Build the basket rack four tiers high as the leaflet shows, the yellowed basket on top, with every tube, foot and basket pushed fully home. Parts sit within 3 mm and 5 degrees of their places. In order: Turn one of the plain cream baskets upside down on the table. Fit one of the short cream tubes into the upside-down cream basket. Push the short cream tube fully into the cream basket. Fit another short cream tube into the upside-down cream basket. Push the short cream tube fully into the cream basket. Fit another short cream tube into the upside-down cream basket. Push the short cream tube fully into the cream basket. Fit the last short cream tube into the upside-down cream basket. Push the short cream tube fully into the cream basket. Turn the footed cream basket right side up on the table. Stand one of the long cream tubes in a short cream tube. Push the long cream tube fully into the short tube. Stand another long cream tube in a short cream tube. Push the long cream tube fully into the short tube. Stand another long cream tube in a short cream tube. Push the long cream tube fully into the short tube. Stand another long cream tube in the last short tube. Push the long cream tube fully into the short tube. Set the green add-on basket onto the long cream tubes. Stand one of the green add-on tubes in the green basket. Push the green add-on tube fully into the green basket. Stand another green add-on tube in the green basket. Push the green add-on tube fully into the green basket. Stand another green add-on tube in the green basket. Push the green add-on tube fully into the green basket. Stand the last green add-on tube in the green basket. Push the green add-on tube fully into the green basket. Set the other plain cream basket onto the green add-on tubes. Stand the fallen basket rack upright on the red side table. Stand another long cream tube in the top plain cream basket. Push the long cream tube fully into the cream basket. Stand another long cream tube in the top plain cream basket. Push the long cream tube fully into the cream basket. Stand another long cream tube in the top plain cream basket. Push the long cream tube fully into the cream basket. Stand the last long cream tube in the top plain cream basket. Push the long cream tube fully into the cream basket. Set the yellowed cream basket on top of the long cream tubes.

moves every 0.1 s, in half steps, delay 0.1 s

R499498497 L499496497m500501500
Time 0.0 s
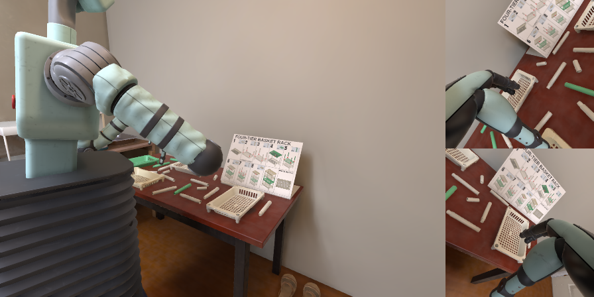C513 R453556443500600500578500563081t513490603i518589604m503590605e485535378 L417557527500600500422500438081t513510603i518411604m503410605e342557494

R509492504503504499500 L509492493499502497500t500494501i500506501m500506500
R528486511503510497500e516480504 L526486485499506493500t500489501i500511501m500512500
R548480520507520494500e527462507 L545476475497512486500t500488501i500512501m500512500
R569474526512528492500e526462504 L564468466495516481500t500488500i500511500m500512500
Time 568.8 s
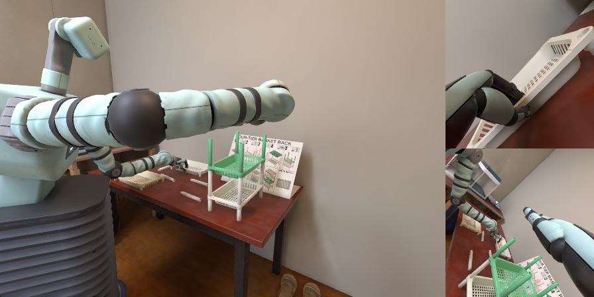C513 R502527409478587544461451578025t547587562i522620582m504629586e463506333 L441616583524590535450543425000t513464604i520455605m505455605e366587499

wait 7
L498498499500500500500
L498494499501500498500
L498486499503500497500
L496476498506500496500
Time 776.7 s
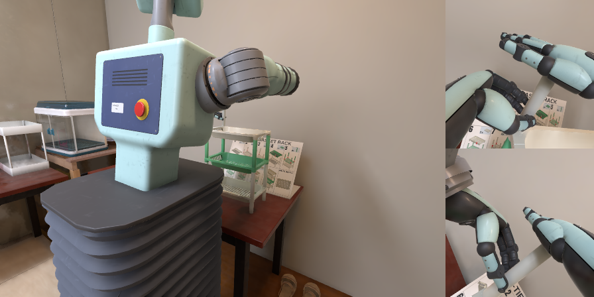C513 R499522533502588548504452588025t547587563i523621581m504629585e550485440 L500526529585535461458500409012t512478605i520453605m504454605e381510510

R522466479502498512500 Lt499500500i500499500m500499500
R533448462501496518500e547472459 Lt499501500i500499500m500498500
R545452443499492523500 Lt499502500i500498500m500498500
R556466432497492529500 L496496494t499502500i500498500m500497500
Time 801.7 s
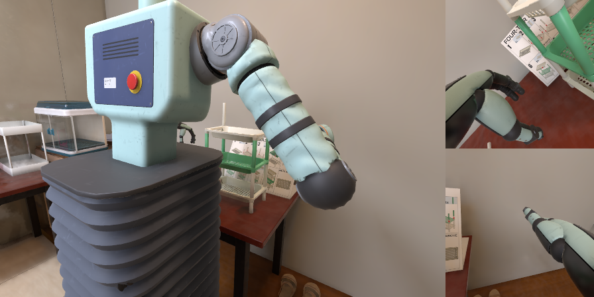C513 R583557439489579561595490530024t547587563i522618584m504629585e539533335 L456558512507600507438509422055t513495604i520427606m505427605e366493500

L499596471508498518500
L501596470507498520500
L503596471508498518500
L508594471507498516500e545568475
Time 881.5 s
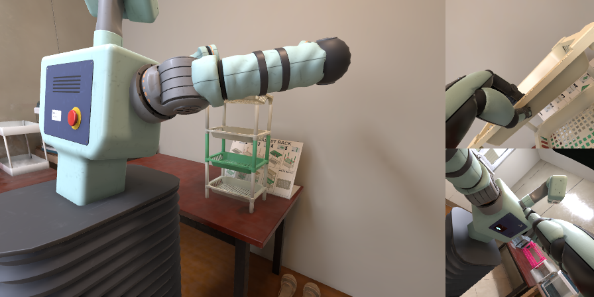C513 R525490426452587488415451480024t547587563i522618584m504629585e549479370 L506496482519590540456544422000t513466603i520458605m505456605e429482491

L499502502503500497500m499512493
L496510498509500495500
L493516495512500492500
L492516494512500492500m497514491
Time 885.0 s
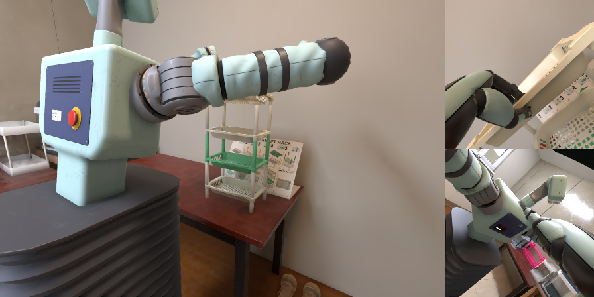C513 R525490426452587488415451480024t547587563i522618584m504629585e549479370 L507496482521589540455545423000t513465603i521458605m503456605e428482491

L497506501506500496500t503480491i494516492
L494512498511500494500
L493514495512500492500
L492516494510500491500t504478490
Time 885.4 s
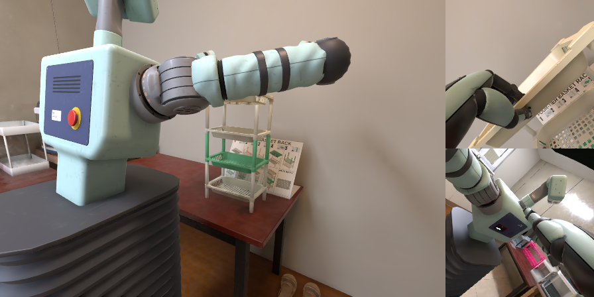C513 R525490426452587488415451480024t547587563i522618584m504629585e549479370 L507498483524586544456550425000t513466603i520458605m503457605e428484492

L492516492509500493500
L492512492509500493500
L493508495509500495500
L494508498506500496500
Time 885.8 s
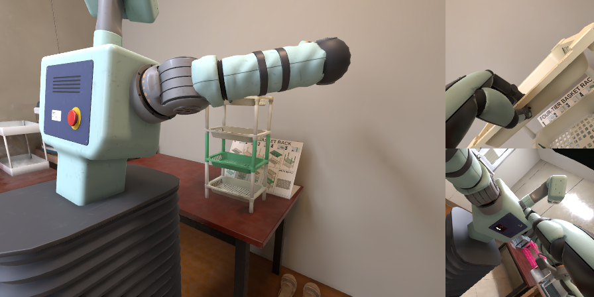C513 R525490426452587488415451480024t547587563i522618584m504629585e549479370 L506502482528582551459558429000t513466604i520458605m503457605e428487492

L494506498503500497500
L494508498503500499500
hold
L497508501
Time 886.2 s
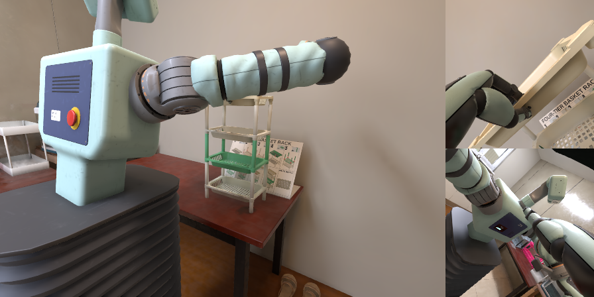C513 R525490425452587488415451480024t547587563i522618584m504629585e549479370 L506503481530579553461561431000t513466603i521458605m503456605e428488492

L499508502500500500500
hold
hold
L500476504488500508500t504480491i494517491m501513492
L503448508479500515500
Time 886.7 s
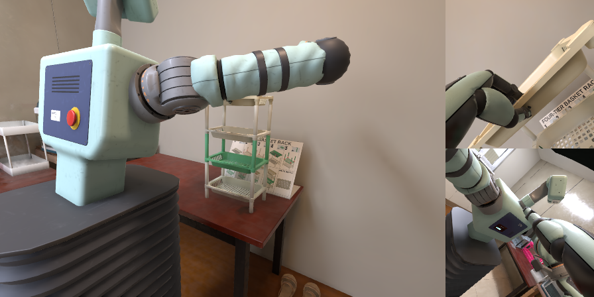C513 R525490425452587488415451480024t547587563i522618584m504629585e549479370 L506503481530579553461561431000t513465603i521458605m503456605e428488492

L500438504481500514500
L493446495485500511500t504478489
L492466494491500505500
hold
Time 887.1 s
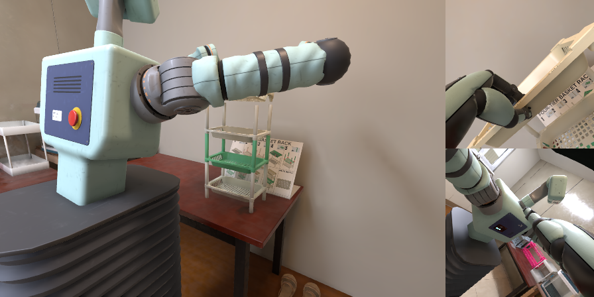C513 R525490426452587488415451480024t547587563i522618584m504629585e549479370 L506493482521589541455546423000t512466604i520458605m503457605e429480491

hold
hold
hold
L496506498497502501500
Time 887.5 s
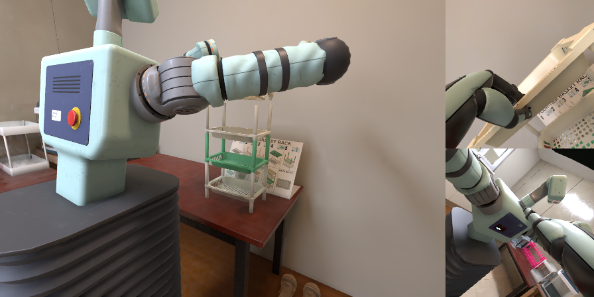C513 R525490426452587488415451480024t547587563i522618584m504629585e549479370 L506491482521589540455545423000t512466603i520458605m503457605e428480491

L496514498495502502500
L496514500
L496512500
L497508501
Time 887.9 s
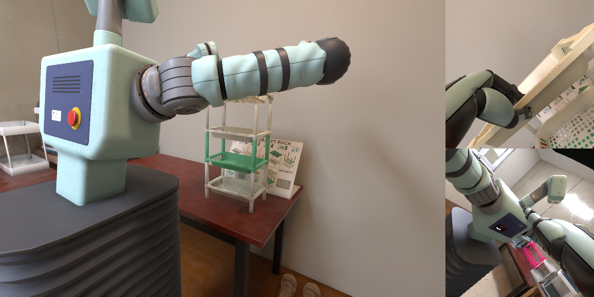C513 R525490425452587488415451480024t547587563i522618584m504629585e549479370 L506494482520590538454543422000t512466603i520458605m503457605e428481491

L497504501
L499502502
L500502504
L497506501506500496500
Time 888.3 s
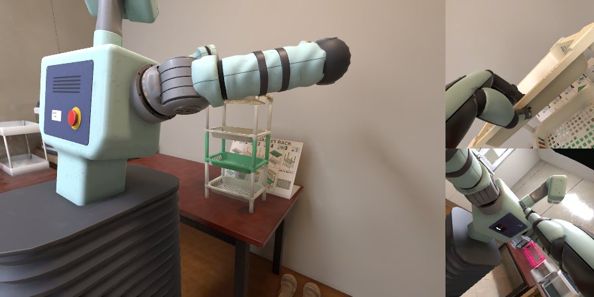C513 R525490426452587488415451480024t547587563i522618584m504629585e549479370 L507496482520590538454543422000t512466603i520458605m503457605e428483492

L494512498509500493500
L493516495510500491500
L492516494512500492500
L492512492512500492500
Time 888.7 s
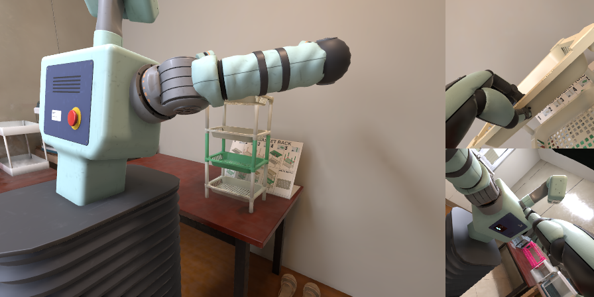C513 R525490425452587488415451480024t547587563i522618584m504629585e549479370 L507499482524587543456549425000t512466603i520458605m503457605e428485492

L492512492509500493500
L493510495507500494500t504478490i494517490
L494508498506500496500
L495506496
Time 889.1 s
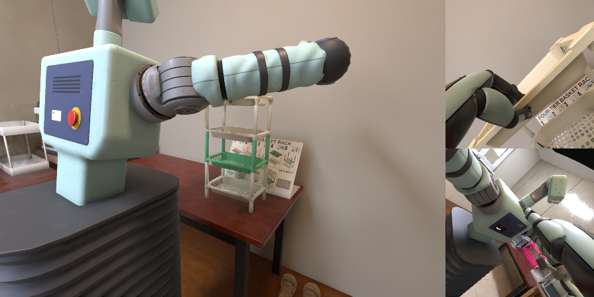C513 R525490426452587488415451480024t547587563i522618584m504629585e549479370 L506502482528582549459557429000t512466603i520458605m503457605e428488493

L495508496503500499500
hold
L497508501
L499508502
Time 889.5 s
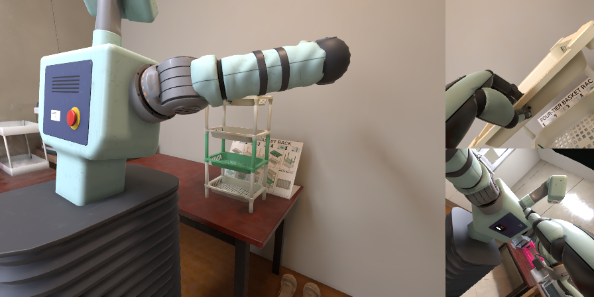C513 R524490425452587488415451480024t547587563i522618584m504629585e549479370 L506503481530581551460559430000t512466603i520458605m503456605e428489492

hold
hold
L500476504488500508500
L503448508479500515500
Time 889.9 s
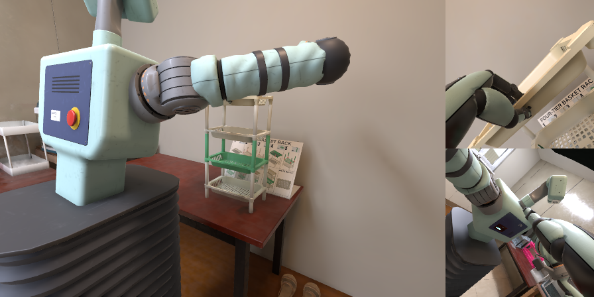C513 R525490425452587488415451480024t547587563i522618584m504629585e549479370 L506502481529582550459558430000t512466603i520458605m503456605e428489492

L500438504479500513500
L495448496485500511500
L492468494491502505500
L493486497
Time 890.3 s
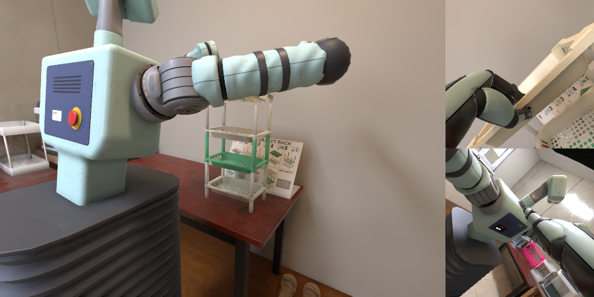C513 R525490426452587488415451480024t547587563i522618584m504629585e549479370 L506492482520590538454543422000t512466604i520458605m503457605e428481491

L496496500500500500500
hold
Ri500501499
Rt508494503i500497502m500498502
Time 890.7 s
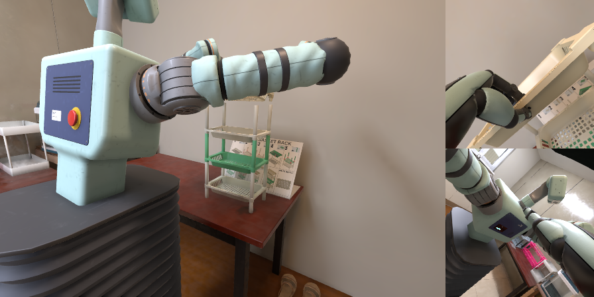C513 R525490426452587488415451480024t547587563i522618584m504629585e549479370 L506492482520591537453542422000t512466604i520458605m503457605e428480491

Rt519473517i499488511m501489510
Rt512448532i499481515m501479515
Rt484428538i498475516m501472515
Rt450427526m501473510 Lt503478490i494518490m501513492
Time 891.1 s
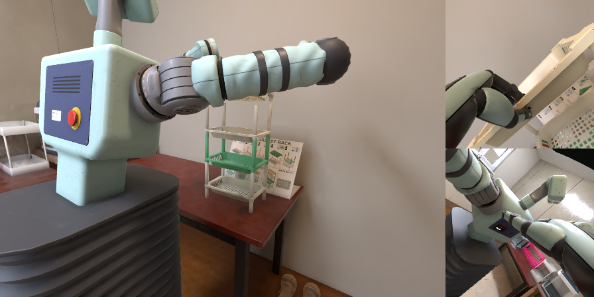C513 R525490425452587488415451480043t564553585i521604597m505613598e549479369 L506492482520591537453542422000t512466604i520458605m503457605e428480491

Rt453449510m501482505
Rt474475500m500491502
Rt488489498
R496498500t495502500i500493501m500496500
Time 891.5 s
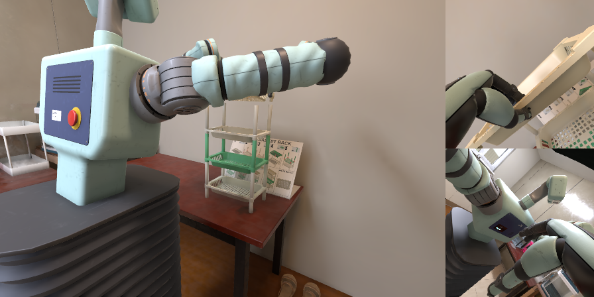C513 R525490426452587488415451480081t517493604i520590604m505591605e549479370 L506492482520591537453542422000t512467604i520459605m504457605e428480491

R504502506502506505500i500491501m500494500
R514508512506510511500i500492501
R525514519510516517500i500494500m500494500
R531518526513520521500t500502500i500494500m500494500
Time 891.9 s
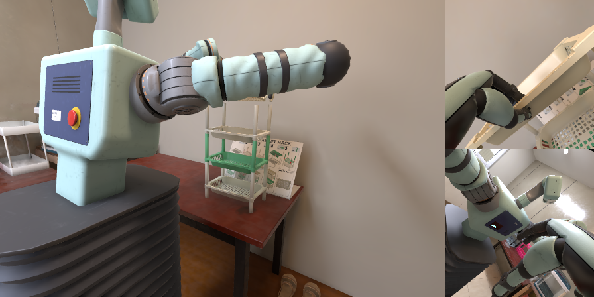C513 R527491428446584494418446483075t513495604i520581605m505585605e549480370 L506492482520591537454542422000t512467604i520459605m504457605e428480491

R534520527512522522500t500502500i500495500m500495500
R534520527512524524500t500502499i500494500m500495500
R532520528513524525500t500502499i500494500m500495500
R532520528514522523500t500503499i500494500m500495500
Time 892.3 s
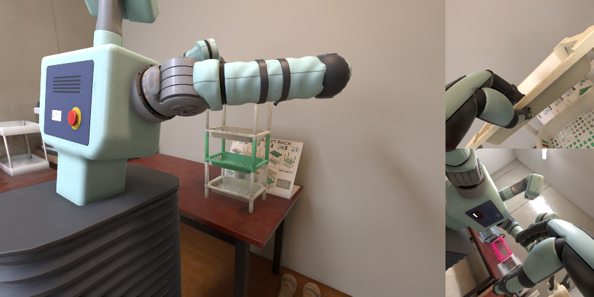C513 R535496435432572512427433491065t513498605i520573605m505578605e550486370 L506492482520591537453542422000t512467604i520459605m504457605e428480491

R532520528514522523500t500505500i500495500m500495500
R532520528512524522500t500506500i500495500m500495500
R532522528512524522500t500506500i500495500m500495500 Lt505477489m500512492
R532522528514522523500t500506500i500495500m500495500
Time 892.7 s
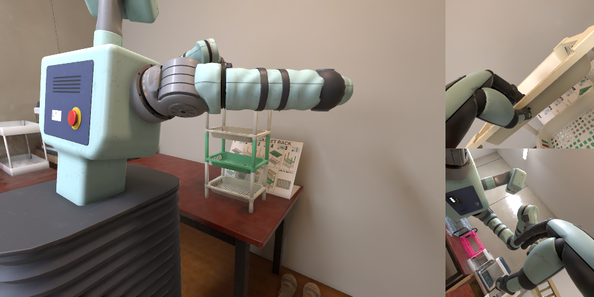C513 R543501442424557531439421495053t513504604i520567605m505572605e550493373 L506492482520591537453542422000t512467604i520459605m504457605e428480491

R532520528514522523500t500505500i500495500m500495500
R532520528514522523500t500505500i500495500m500495500
R530520527513524525500t500505500i500495500m500495500
R529520529512524524500t500505500i500495500m500495500
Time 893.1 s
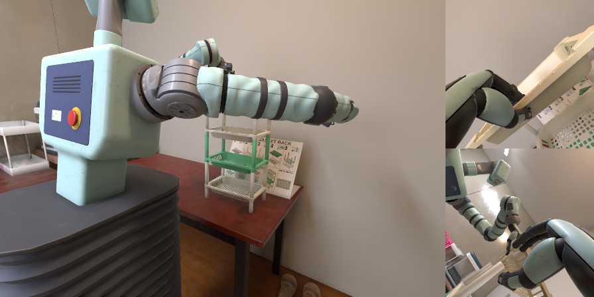C513 R551506449422538549454411495040t513510604i520560605m505566605e549502377 L506492482520591537453542422000t512467604i520459605m505457605e428480491

R528520527512522522500t500505500i500495500m500495500
R524518525513520521500t500505500i500495500m500495500
R518512520508516516500t500504500i500495500m500495500
R508504512504510510500t500504500i500495500m500496500
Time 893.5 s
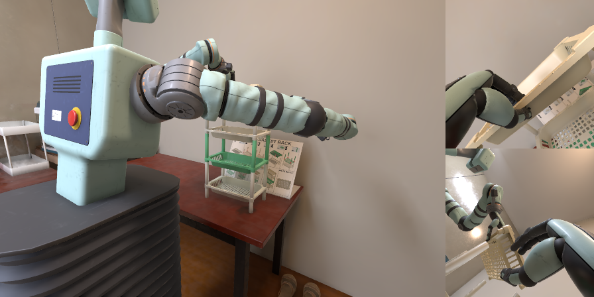C513 R559510456426520564469405493028t513516604i520554605m505560605e547510383 L506492482520591537453542422000t512467604i520459605m505457605e428480491

R500500504t500504500i500495500m500496500
R496496500502502501500t500505500i500495500m500495500
Rt500505500i500495500
Rt500505500i500495500m500495500
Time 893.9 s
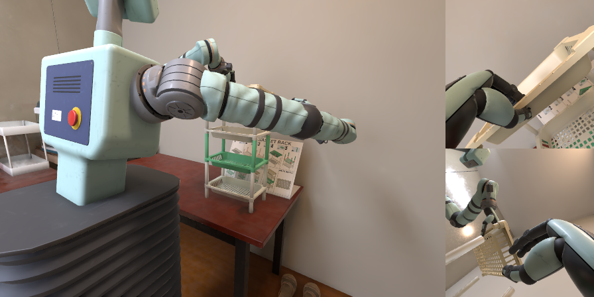C513 R560511457427516567472404493018t513521604i520548605m505554605e546512386 L506492482520591537453542422000t512467604i520459605m505457605e428480491

R493496497t500505500i500495500m500495500
Rt500505500i500495500m500495500
Rt500505500m500495500
Rt500505500m500495500
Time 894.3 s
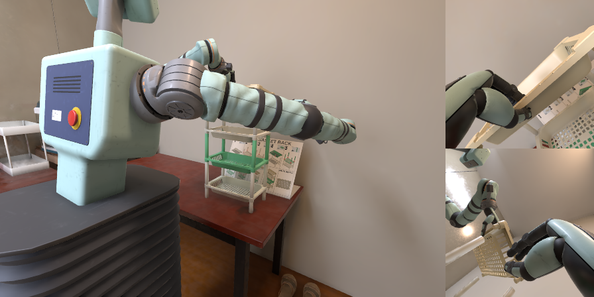C513 R560511457427516567472404493006t513527604i520543606m505548605e546512385 L506492482520591537453542422000t512467604i520459605m505457605e428480491

Rt500505500m500495500
Rt499505500m500496500 L496498498500498500500
Rt499505500 L497506501501492498500
Rt500505500 L498510504502488496500
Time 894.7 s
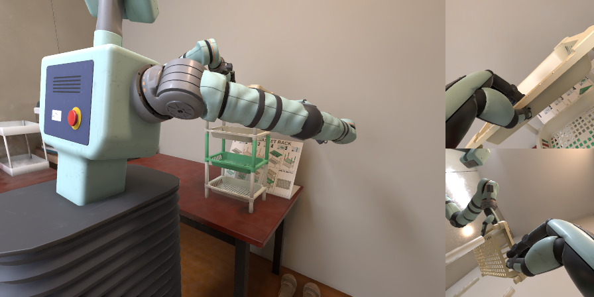C513 R560511457427516567472404493000t513532605i520541605m505543605e546512385 L506492482520591538455542422000t512467604i520459605m505457605e428480491

Rt501505498i499498499m500498499
Rt502514494i498493497m500493496
Rt501512495i498494498m500493497
Rt500503499i499498499m500498499
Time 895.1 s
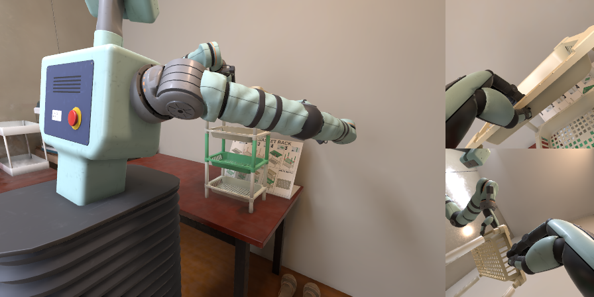C513 R560511457427516567472404493000t513536604i520541605m506541605e546512385 L507494482519590539459543420000t512467604i520459605m505457605e429480490

Rm499499500 L494498498498500499500
L493498497
L493498495497500501500
Rt501503499i501500500 L495504496
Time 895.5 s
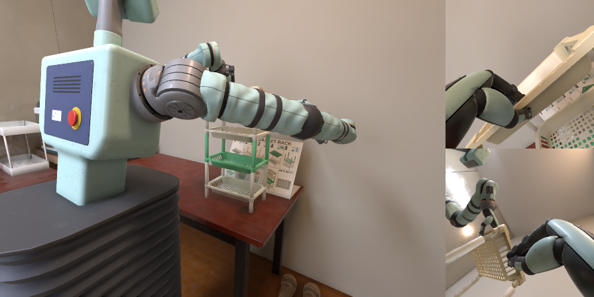C513 R560511457427516567472404493000t512534604i519539605m505541605e546512385 L506494482519591538459542419000t512467604i520459605m505457605e429480490

Ri501501500 L496508498
L497508501
L497504501
L498502504
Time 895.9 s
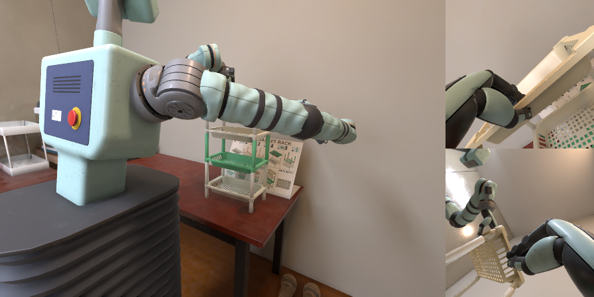C513 R560511457427516567472404493000t512534604i520539605m505541605e546512385 L506496482519591537458542419000t512467604i520459605m505457605e429481491

L500502504501500498500t506477489
L497508501507500494500
L493514497512500492500
L492514494512500492500
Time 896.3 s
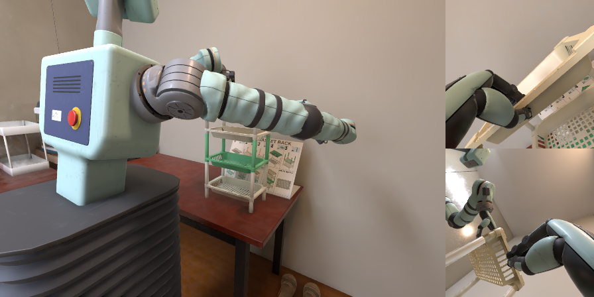C513 R560511457427516567472404493000t512534604i520539605m505541605e546512385 L507498483521589540460546421000t513467604i520459605m505457605e429483491

L492514492510500491500
L492514492509500493500
L493510495509500495500
L494504498
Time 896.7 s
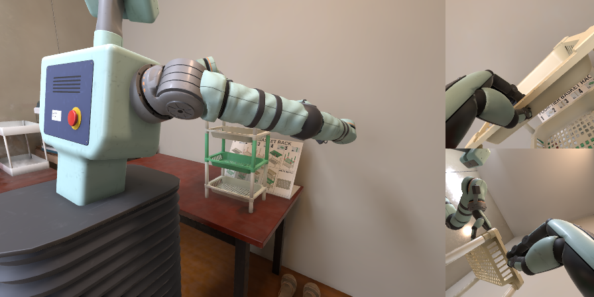C513 R560511457427516567472404493000t512534604i520539605m505541605e546512385 L506502482526584548462555425000t513467604i520459605m505457605e429486492

hold
hold
L494498500
L492498503501500498500
L492498503
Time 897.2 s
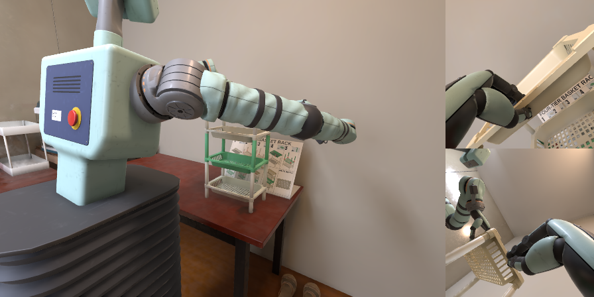C513 R560511457427516567472404493000t512534604i520539605m505541605e546512385 L506502482526584548462555425000t513467604i520459605m505457605e428486492

L492498503503500499500
L492498503
L495500502
L496500500501500498500
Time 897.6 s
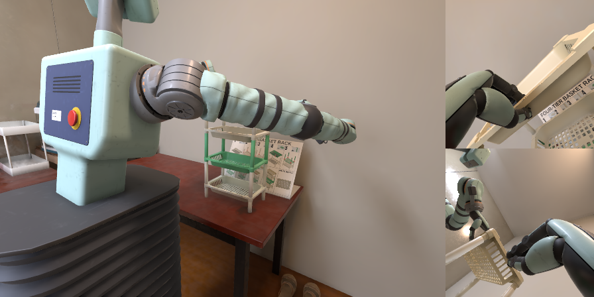C513 R560511457427516567472404493000t512534604i520539605m505541605e546512385 L505502483527583549463556426000t513467604i520459605m505457605e427487493

hold
L496500500
hold
hold
R490496498507500494500t500501499i502506502m500501500
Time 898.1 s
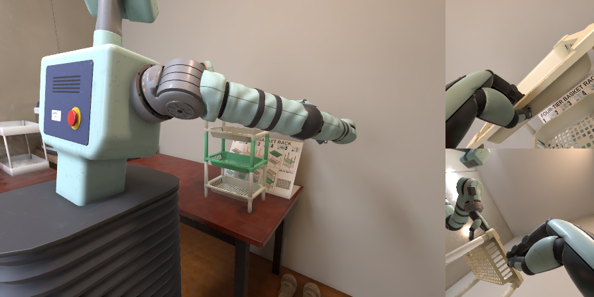C513 R560511457427516567472404493000t512534604i520539605m505541605e546512385 L505502483528582549463557426000t513466604i520459605m505456605e427487493

R484496498512502488500t500493500i502511502m501510501
R477498497518502482500t500484500i502520501m501515501
R473500497524502478500t500481500i500519500m500517500
R471500497525502476500t500487500m500514500
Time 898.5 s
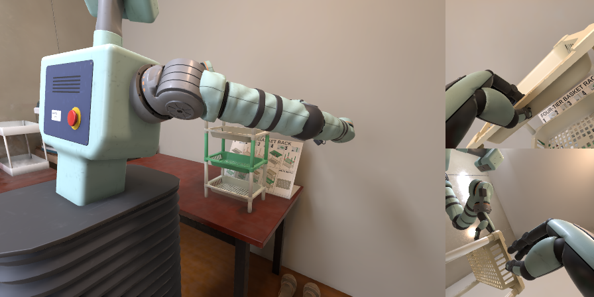C513 R557511457430516570462409482015t512524604i522553607m506552606e546512384 L505502483528582549463557426000t513466604i520459605m505456605e427487493

R471500497526502474500i499508499
R471500497526502474500 Li495517491
R471500497525502476500i499501499
R471500497525502476500
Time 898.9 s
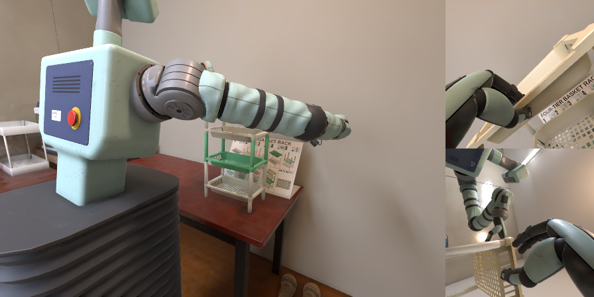C513 R552512457434515574445423467035t512515604i521563606m506563606e547512381 L505502483528582549463557426000t513466604i520459605m505456605e427487493

R471500497526502474500
R471500497526502474500t500501500
R473500497526502474500e503492486
R473500497525502476500e503492486
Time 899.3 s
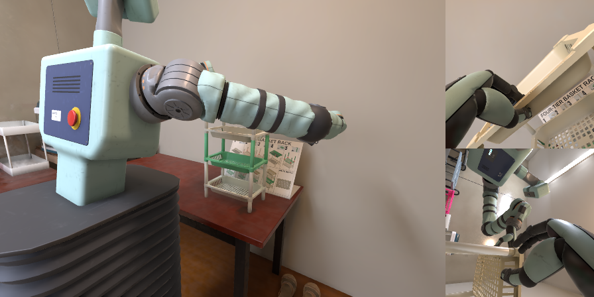C513 R546513456439511579430447453035t513515604i520563605m506563606e548511376 L505502483528582549463557426000t513466604i519459605m505456605e427487493

R473502497525502476500
R473502497526502474500
R473502497526502474500
R473500497525504476500
